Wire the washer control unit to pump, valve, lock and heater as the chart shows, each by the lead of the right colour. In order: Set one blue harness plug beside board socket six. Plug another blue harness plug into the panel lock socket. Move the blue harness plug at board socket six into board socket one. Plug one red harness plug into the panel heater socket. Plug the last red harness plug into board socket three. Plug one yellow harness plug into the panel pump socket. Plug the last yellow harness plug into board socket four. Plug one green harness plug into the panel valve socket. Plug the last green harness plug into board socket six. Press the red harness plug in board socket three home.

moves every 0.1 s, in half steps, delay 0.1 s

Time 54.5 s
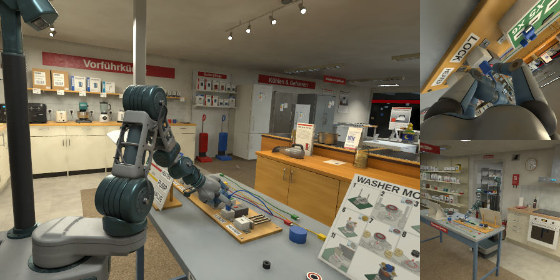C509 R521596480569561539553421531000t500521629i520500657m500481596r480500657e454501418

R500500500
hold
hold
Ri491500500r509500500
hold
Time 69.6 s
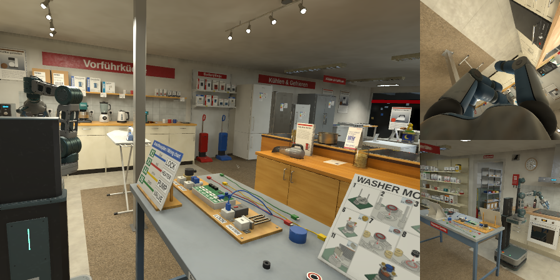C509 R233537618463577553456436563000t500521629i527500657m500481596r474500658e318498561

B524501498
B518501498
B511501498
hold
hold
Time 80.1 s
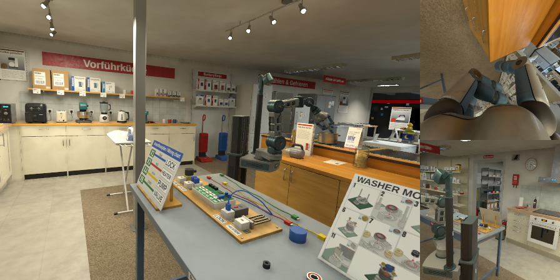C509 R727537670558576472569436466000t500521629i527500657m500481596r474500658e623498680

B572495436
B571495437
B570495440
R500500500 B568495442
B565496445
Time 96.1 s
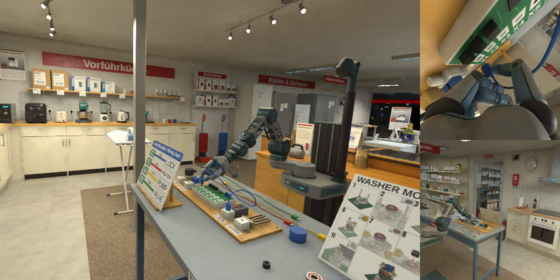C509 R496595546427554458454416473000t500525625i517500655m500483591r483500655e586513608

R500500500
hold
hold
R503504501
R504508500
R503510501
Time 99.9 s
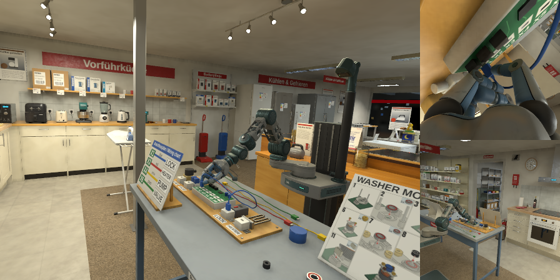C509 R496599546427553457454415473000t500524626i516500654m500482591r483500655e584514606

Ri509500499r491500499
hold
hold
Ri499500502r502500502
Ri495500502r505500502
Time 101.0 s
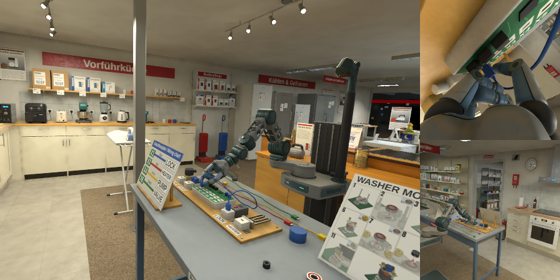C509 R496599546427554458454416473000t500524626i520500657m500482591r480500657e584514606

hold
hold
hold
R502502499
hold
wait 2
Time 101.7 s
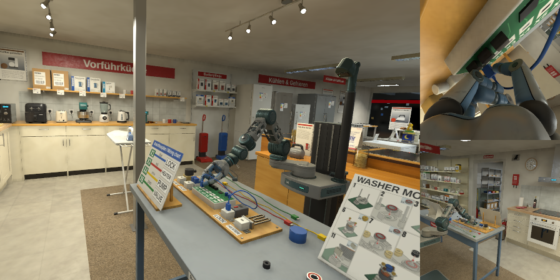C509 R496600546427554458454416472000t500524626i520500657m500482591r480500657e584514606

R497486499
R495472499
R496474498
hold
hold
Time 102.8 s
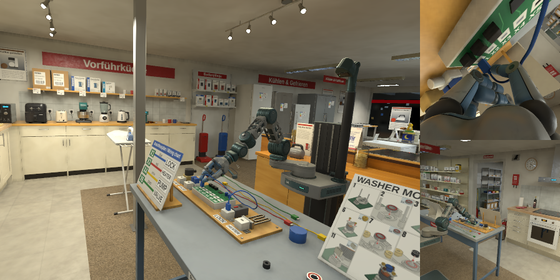C509 R496596546427554458454416473000t500524626i513500658m500482591r487500658e585513607

Ri492500499r505500499
Ri491500498r507500499
Ri490500496r509500497
Ri490500495r511500496
Ri491500494r512500494
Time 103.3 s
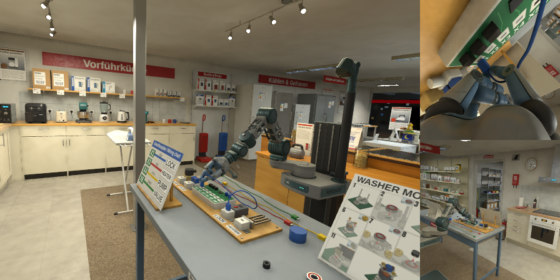C509 R496595546427553457454415473000t500524626i510500659m500482591r489500659e586513607

Ri494500495r513500492
hold
hold
hold
R500508500
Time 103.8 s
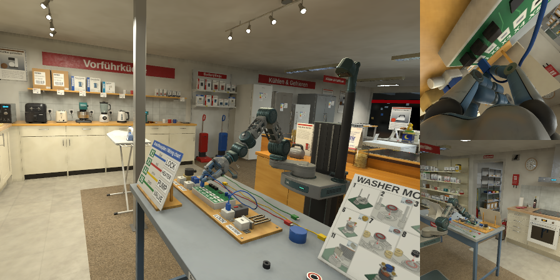C509 R496596546427554458454416473000t500524626i512500658m500482591r491500657e586513607

R500514500
R500520500i496500499r499500500
R500526500i494500498r498500500
R500532500i492500498r497500501
R501536502i491500497
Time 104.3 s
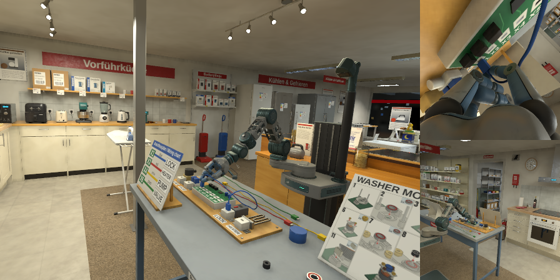C509 R496596546426552457456414474000t500524626i510500658m500482591r489500657e585514606

R501536502i491500497r500500501
R499528503i491500496r503500500
R502518503
R500510504
R502504503
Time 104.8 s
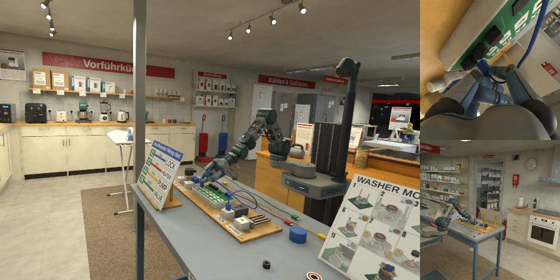C509 R496597546426552457455415473000t500524626i509500658m500482591r488500659e585514606

R502500503
Ri501500498r505500497
Ri503500498r508500495
R499502503i505500499r510500494
Ri501500498r511500493
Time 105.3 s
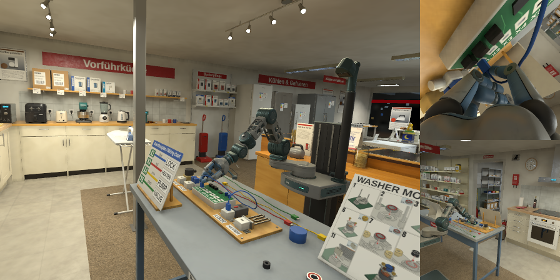C509 R496597546427553458454415473000t500524626i513500657m500482591r490500657e585513607

R502500499i498500499r511500493
Ri509500500r491500500
Rr491500500
Ri509500499r491500500
Ri510500500r490500500
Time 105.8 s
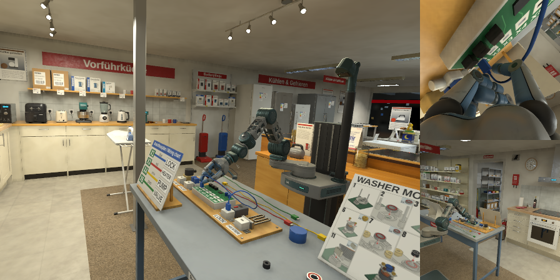C509 R496597546427554458454416473000t500524626i521500657m500482591r484500656e585513607

Ri506500500r489500501
Ri503500501r492500501
hold
hold
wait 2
R511496507
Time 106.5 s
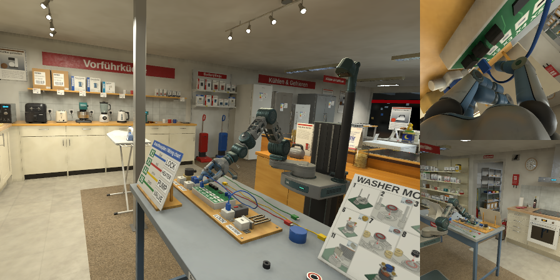C509 R496597546427554458454416473000t500524626i526500657m500482591r474500657e585513607

R524490514
R535482521
R542478524499500498500
R549468529499504494500
R555456531497508490500
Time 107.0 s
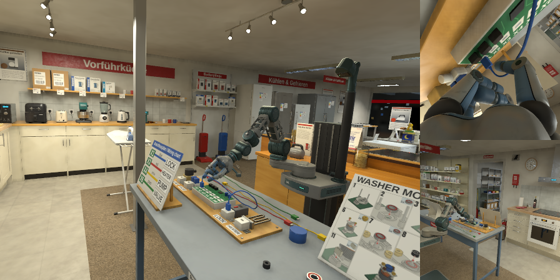C509 R504593551427554458453416473000t500524626i526500657m500482591r474500657e593507613

R561444529495514480500
R565438525494520469500
R573448499490526459500
R581466469489530453500
R578488439487532450500
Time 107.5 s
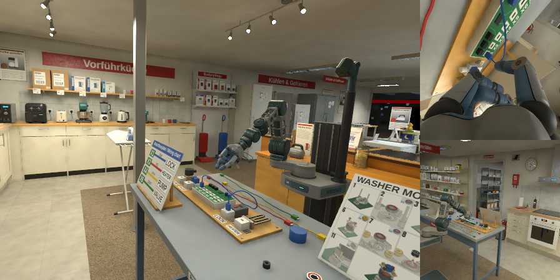C509 R521580555436568464431429488000t500524626i526500657m500482591r474500657e607499622

R570504425487534450500
R567514420489534449500
R566516418489534449500
R564516419487534450500e475516445
R562518420487532450500
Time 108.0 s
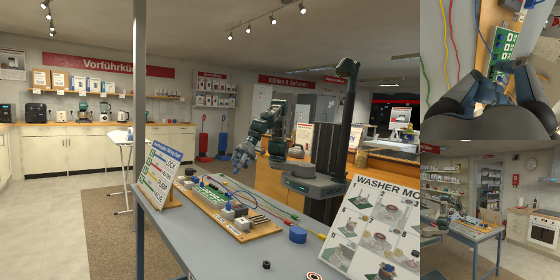C509 R540582536462588471408466519000t500524626i526500657m500482591r474500657e603501609

R563518422487532450500
R563518422487532450500
R563520422486532448500
R562522423484532449500
R559530427484534449500
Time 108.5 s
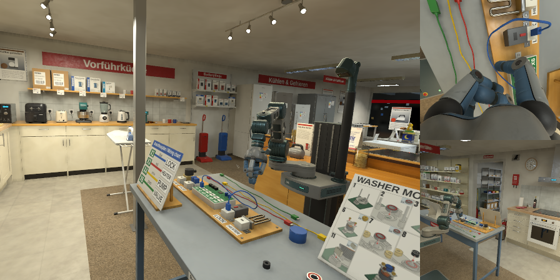C509 R557587515494594467413511548000t500524626i526500657m500482591r474500657e595506595

R558538429484534449500
R551544436484532449500
R544546444485532451500
R537544456486528455500
R530540464488524463500
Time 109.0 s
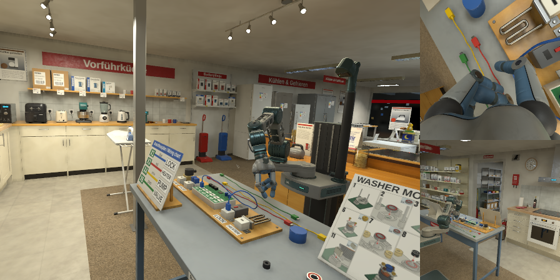C509 R571597498522586454444550566000t500524626i526500657m500482591r474500657e586514584

R522532471491518473500
R518526478494512482500
R511514487e493516492
hold
R501500502
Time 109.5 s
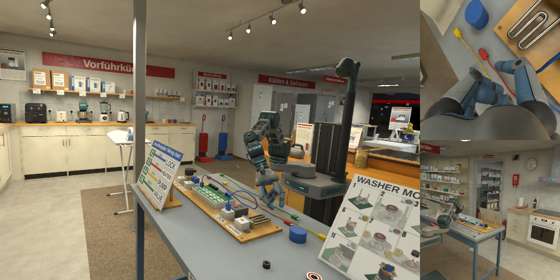C509 R576604492531579447461561569000t500524626i526500657m500482591r474500657e583518581

hold
R500500500
R504504491
R515514473
R523526456
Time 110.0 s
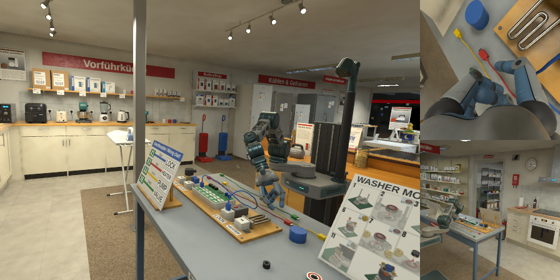C509 R577604491531579447461562568000t500524626i526500657m500482591r474500657e583519579

R527532450498500501500
R522532455
R518528467
R511520480
hold
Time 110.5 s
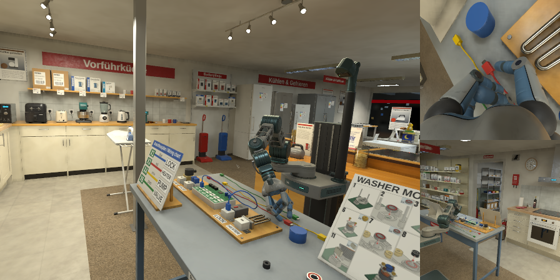C509 R583612480531579446461562568000t500524626i526500657m500482591r474500657e584524569

hold
R500500500
hold
Ri491500501r509500501
Ri481500492r517500493
Ri480500491r520500491
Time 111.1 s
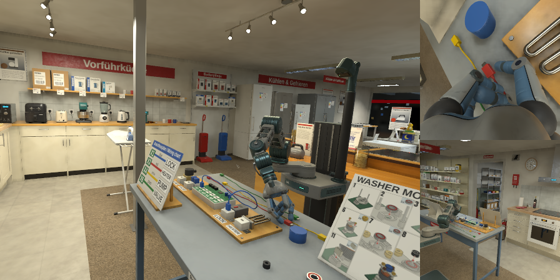C509 R583612480530579446461562568000t500524626i522500658m500482591r477500658e584524569

Ri481500489r519500489
Ri481500489r519500489
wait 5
R497490499
R496478500501498502500
R494464497502494508500
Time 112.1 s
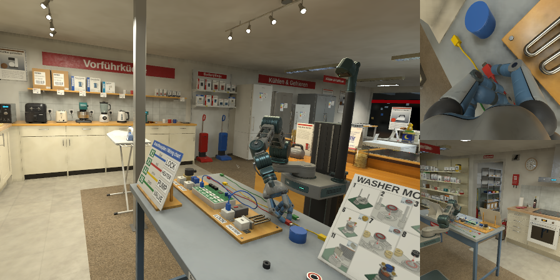C509 R582611480530579446461562568000t500524626i516500655m500482591r483500655e584523570

R494458497505486516500
R493448495508478530500
R491440492510470541500
R487430489513466546500
R479424487514466548500
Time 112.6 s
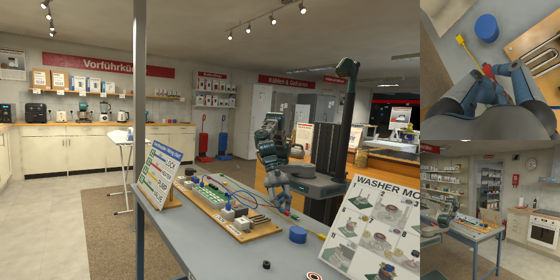C509 R580599479520587455436546562000t500524626i516500655m500482591r483500655e591517569

R464424482513466550500e533490481
R453428479513464550500
R441438474515464549500
R433448467513466550500
R427458466513466550500
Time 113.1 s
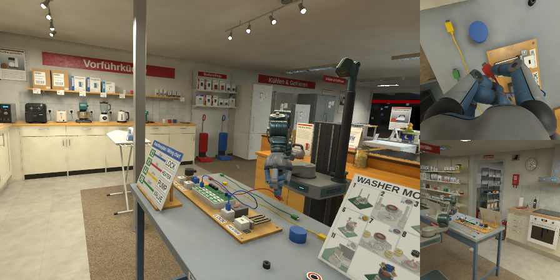C509 R567581474492594468408506540000t500524626i516500655m500482591r483500655e598516561

R425462467514466552500
R423466466514466552500
R424472468514464552500
R420490470514464552500
R424512472514466552500
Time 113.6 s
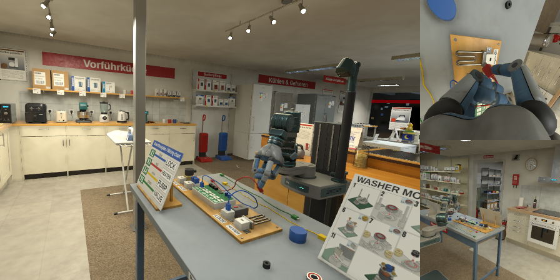C509 R547572466462588471408463508000t500524626i516500655m500482591r483500655e603520546

R449544479512466553500
R473566490512466553500
R492572498512466549500
R497570499512468544500
R500560500508476534500
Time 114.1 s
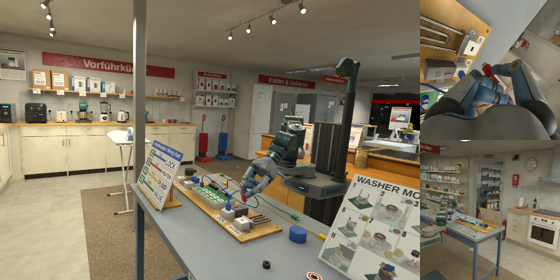C509 R537584462437569465434429477000t500524626i516500655m500482591r483500655e605522547

R501548502503484521500
R501536502502492511500
R501528502
R501516502
R500506500
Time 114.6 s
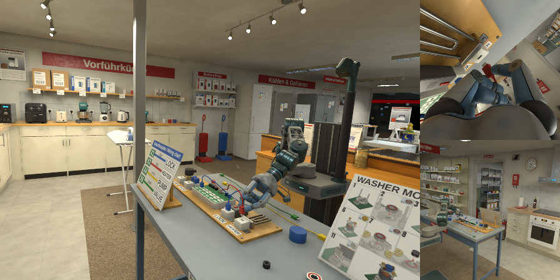C509 R537595462432561460447421468000t500524626i516500655m500482591r483500655e605525546

hold
hold
hold
hold
hold
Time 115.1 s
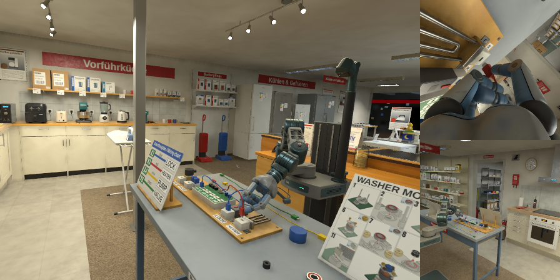C509 R537595462432561460447421469000t500524626i516500655m500482591r483500655e605525546

hold
hold
hold
hold
hold
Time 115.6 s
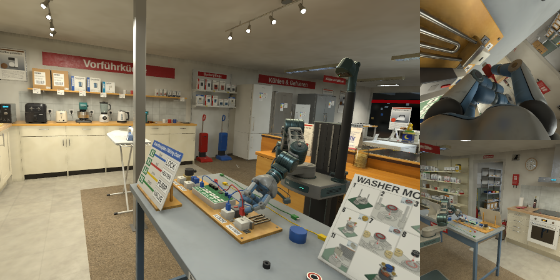C509 R537595462432561460447421469000t500524626i516500655m500482591r483500655e605525546

hold
hold
R503504501
R503510501
R503512501
R500512500
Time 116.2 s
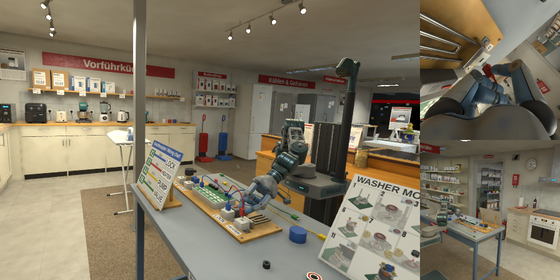C509 R538596462432561460447421469000t500524626i516500655m500482591r483500655e605526545

R500510500
R500510500
R500512500
R499512498
hold
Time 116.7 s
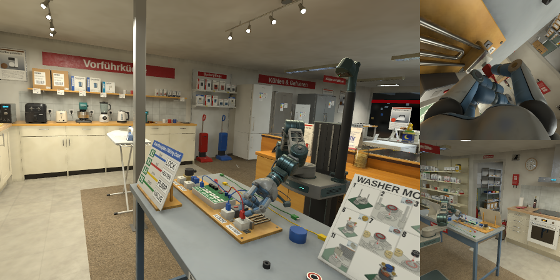C509 R538599462432561460447421469000t500524626i516500655m500482591r483500655e605527544

R498508501502500499500
hold
hold
hold
R497508499
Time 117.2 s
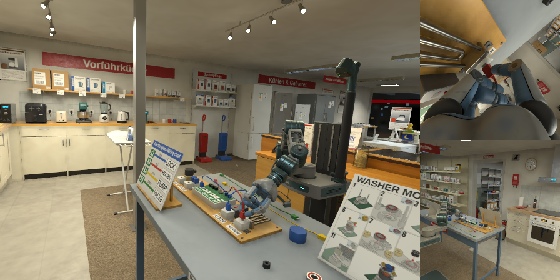C509 R538599462432561460447421469000t500524626i516500655m500482591r483500655e605527544

R497510499
R499512498
R499514498
R497516499
R497516499
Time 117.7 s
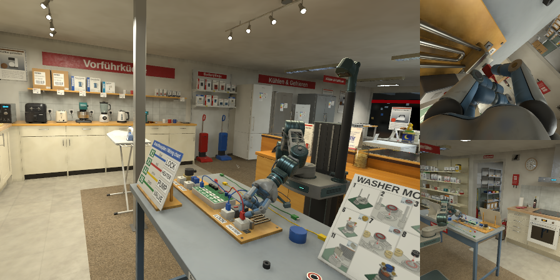C509 R538599462431561460448421469000t500524626i516500655m500482591r483500655e605527544

R497516499
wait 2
R497516499
R497518499
R496520498
hold
R497520499
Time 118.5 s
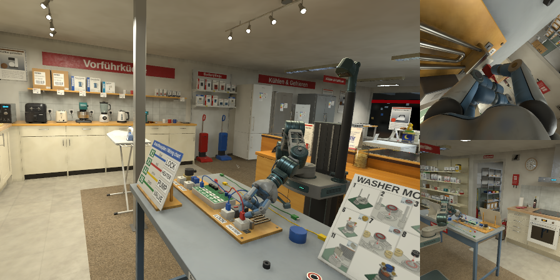C509 R538600462431561460448421469000t500524626i516500655m500482591r483500654e605528544

hold
hold
hold
R499504498
R500496500
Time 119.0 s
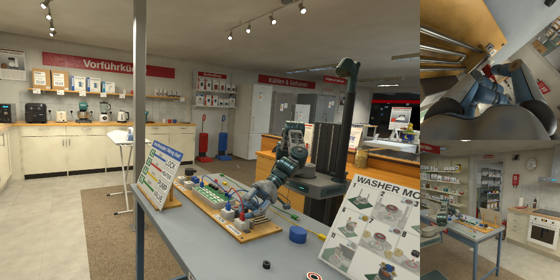C509 R538600462432561460447421469000t500524626i516500655m500482591r483500655e605528544

R500496500
hold
hold
Ri507500499r493500499
Ri509500499r491500499
hold
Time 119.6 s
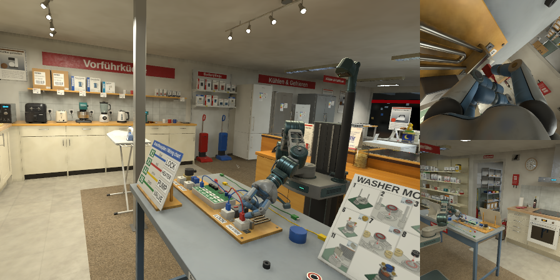C509 R538600462432562461447421468000t500524626i518500654m500482591r481500654e605527544

Ri505500501r495500501
Ri499500502r502500502
Ri496500502r506500502
R500500500i496500502r506500502
Rr503500502
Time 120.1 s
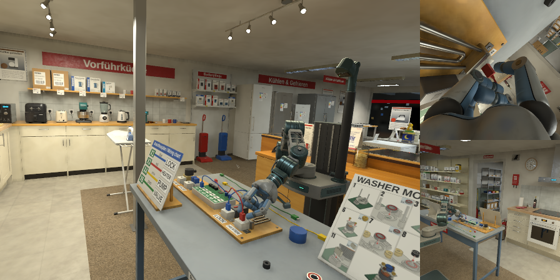C509 R538600462432562461447421468000t500524626i522500656m500482591r478500656e605527544

hold
Ri499500501
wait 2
R497488499
R494476501
R496480500
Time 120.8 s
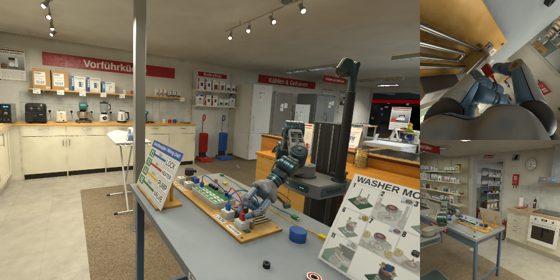C509 R537598461432562461447421468000t500524626i520500658m500482591r480500657e605526545

R498492501
hold
hold
hold
Ri491500500r509500500
hold
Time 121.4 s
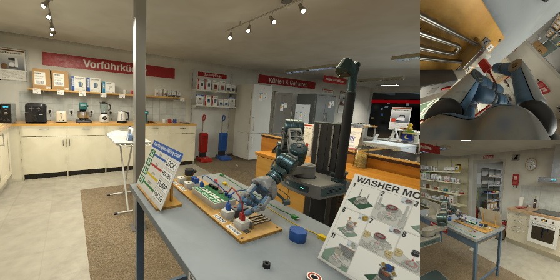C509 R537596462432562461447421468000t500524626i520500658m500482591r480500657e605526545

Ri491500500r509500500
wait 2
Ri496500499r503500500
Ri494500498r505500499
Ri493500497r506500498
Ri492500496r507500497
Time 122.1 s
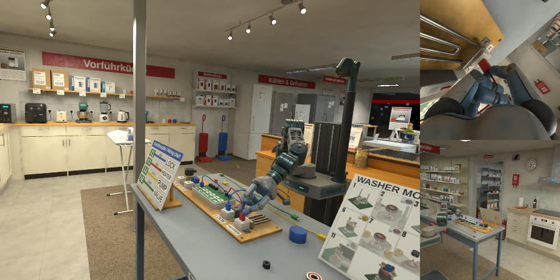C509 R537596462432562461447421468000t500524626i510500658m500482591r490500658e605526545

Ri491500495r507500496
Ri491500494r508500495
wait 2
R500510500
R500518500
R501524502i499500500r501500500
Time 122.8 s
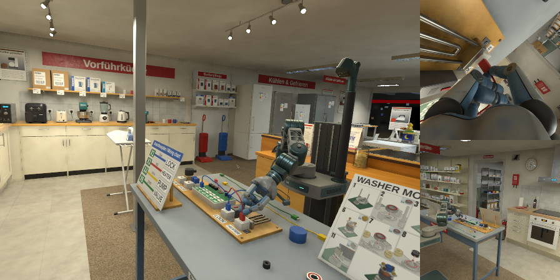C509 R537597462431561460447421469000t500524626i510500657m500482591r490500657e605526545

R500528500i498500500
R500530500i497500500
R500528500i496500500
R498520501i496500500
R498510501i496500500r503500500
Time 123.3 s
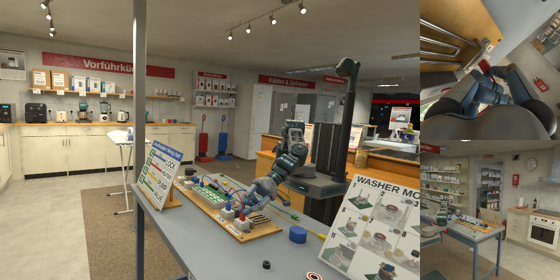C509 R537597461431560460448420470000t500524626i509500658m500482591r489500658e605526544

R497504502
R496502500
R496502500i501500498r503500497
Ri505500499
Ri508500500
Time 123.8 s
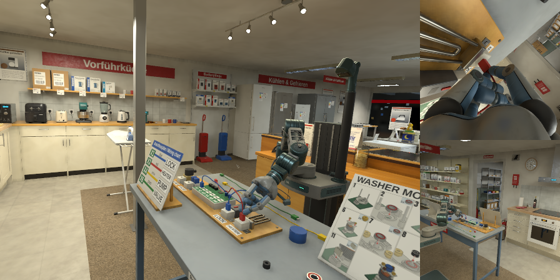C509 R537597462432562461447421468000t500524626i511500658m500482591r489500658e605526545

Ri504500499r504500496
Ri500500499r505500497
Ri509500499r491500500
Rr491500500
Rr491500500
